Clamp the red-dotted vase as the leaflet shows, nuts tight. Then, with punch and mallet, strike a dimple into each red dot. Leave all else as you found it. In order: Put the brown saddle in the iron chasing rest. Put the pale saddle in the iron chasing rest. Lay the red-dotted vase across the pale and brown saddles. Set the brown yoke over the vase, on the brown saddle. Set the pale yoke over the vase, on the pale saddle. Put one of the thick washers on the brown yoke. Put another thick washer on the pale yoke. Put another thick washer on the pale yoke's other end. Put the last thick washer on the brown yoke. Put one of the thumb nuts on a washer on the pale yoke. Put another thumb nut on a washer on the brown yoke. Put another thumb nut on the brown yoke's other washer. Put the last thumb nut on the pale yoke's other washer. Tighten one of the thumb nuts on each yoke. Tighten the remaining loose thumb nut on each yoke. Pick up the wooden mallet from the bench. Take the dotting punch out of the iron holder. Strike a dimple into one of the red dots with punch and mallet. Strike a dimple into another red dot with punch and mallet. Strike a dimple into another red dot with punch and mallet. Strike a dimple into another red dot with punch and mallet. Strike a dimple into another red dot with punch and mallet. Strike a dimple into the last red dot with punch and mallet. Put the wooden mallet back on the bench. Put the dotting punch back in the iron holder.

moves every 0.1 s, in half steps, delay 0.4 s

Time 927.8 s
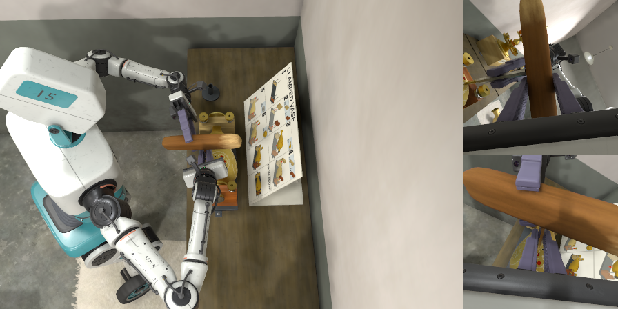C566 R483887428499562579595475521011e471843301 L472865423525489404474404504046e386883516

hold
L529608505
L557720513500500500500
L536648506
L487438494503498503490e497458529
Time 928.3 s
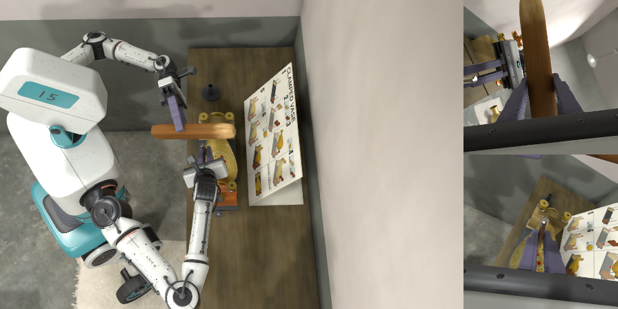C566 R483887428498562579595476521011e471843301 L467846422525491404474403503046e387872521

L466344488508496509490
L462348490503500500490
L480444496
L500492503497500500500
hold
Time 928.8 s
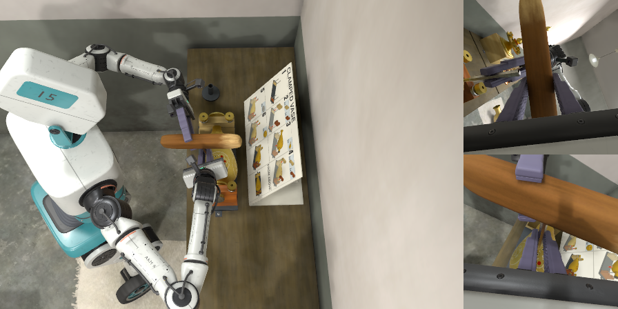C566 R483887428499561579595475521011e471843301 L471859422525490404474403504046e387882516

hold
hold
hold
R497492500 L513498487503500503500
R496482499502500501500 L529496474507498508500
R507484488508498509500 L540492463511496512500
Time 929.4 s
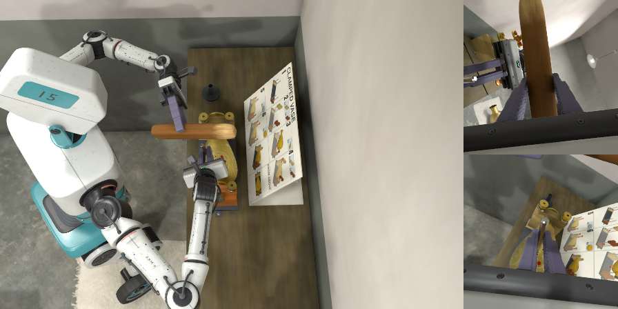C566 R483887428499562579595475521011e471843301 L468846421525491404475403503046e387871522

R519494474513496519500 L544492458513496516500
R528498469516496521500 L541492462511496514500
R525498472516496518500 L532494470510496510500
R515502484510498510500 L517496485
R505508497
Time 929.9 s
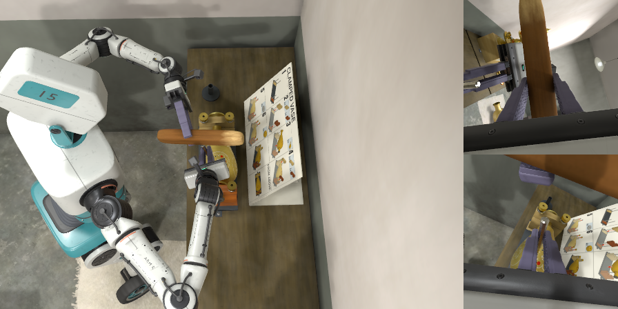C566 R484884427495559581596479521011e470843300 L474845415527499404483402496046e393865520

R499510502 L500498503498500499500
R499506502500500500500 L499498502
R500502500
hold
hold
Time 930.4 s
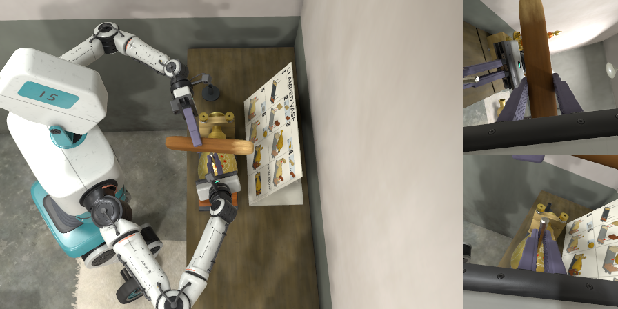C566 R488886422487550586597488521011e465846296 L480844410528507404490401490046e401855517

L511626522
L520738539
L506598515
L490370477
L488326467
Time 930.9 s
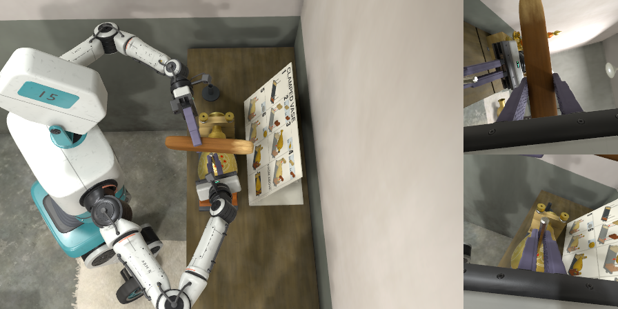C566 R488886422487550586597488521011e465846296 L481854411528508404489401489046e400862517

L485402480
hold
hold
R498490499 L517498501498500506500
R501482498500500503500 L536498501498500512500
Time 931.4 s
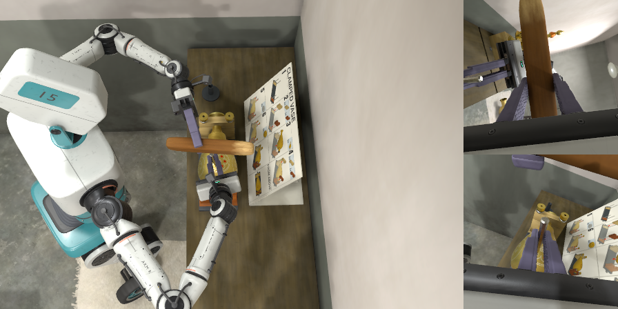C566 R488886422487550586597488521011e465846296 L480845409528509404490401488046e401857517

R521488499499500517500 L552498503499500517500
R540500501499500533500 L562498503498500522500
R549506503499500540500 L569496504498500524500
R547506502498500537500 L566496504500498523500
R527506501500500523500 L554496503499498520500
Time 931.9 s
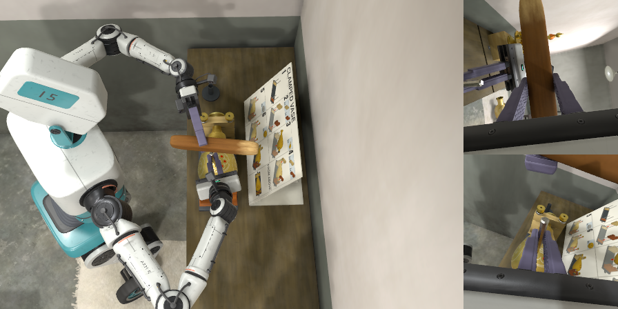C566 R490884422485549586597493521011e466845297 L486844410527509404499400490046e405854513

R506510502 L542498503499498514500
R497508500 L522498502
R497506500
hold
L500498500500500500500
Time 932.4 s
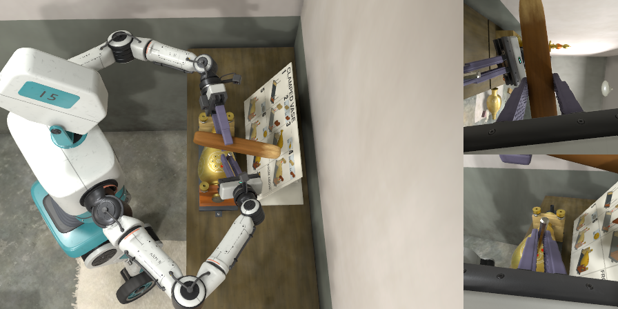C566 R499885422472544585596519522011e474843304 L501844410524514404519402490046e415848503

hold
hold
L471638520
L449732531
L487556510
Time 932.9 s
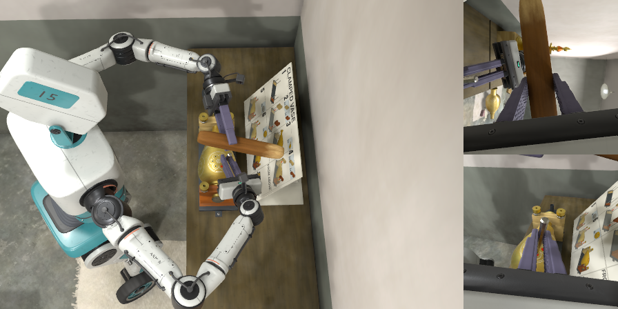C566 R499886422472544585596518522011e475843304 L503844411524515404520403490046e417847500

L533352478e544384471
R501502498 L537332471
L510430485
L502490504496498499500
hold
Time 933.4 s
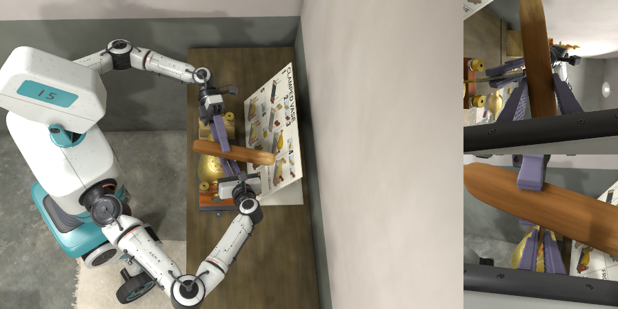C566 R499886422472544585596518522011e475843304 L502852412524514404521403491046e415852502

L495520503
L469638519
L450718529
L487546507
L530352478
